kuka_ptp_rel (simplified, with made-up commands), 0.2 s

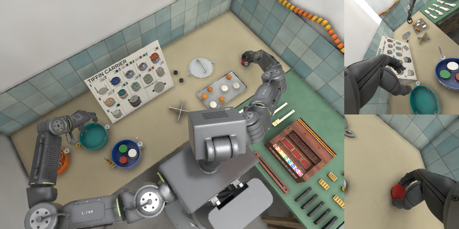R joints 47 69 -89 38 141 -20 -37, 441 -687 812, 0 0 -100, 91 -41 0, 36, tips 13 15 104, 20 64 105, 5 64 105, -8 33 53, -17 33 48. L joints 103 71 -102 103 120 -61 -45, 482 267 1085, 0 0 -100, -34 94 0, 43, tips 13 -12 104, 20 -67 105, 6 -67 105, -8 -34 55, -18 -33 50. Torso joints 783. Base. Camera 10 163 2026, 31 -21 -93, -57 -82 0

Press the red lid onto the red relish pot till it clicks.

R: PTP_REL {A1 2.81, A2 2.52, A3 -2.75, A4 4.19, A5 -3.32, A6 0.73, A7 4.08}
R: GRIP(21.2)
R: SET_thumb({thumb_x 0.0, thumb_y 1.4, thumb_z 0.2})
R: SET_index({index_x -0.8, index_y -2.4, index_z 0.5})
R: SET_middle({middle_x 0.2, middle_y -1.9, middle_z 0.3})
R: SET_ring({ring_x 0.0, ring_y 0.0, ring_z -1.0})
R: SET_little({little_x 0.4, little_y 0.0, little_z -1.0})
L: PTP_REL {A1 0.01, A2 0.03, A3 0.00, A4 0.05, A5 -0.01, A6 0.00, A7 0.02}
L: GRIP(42.7)
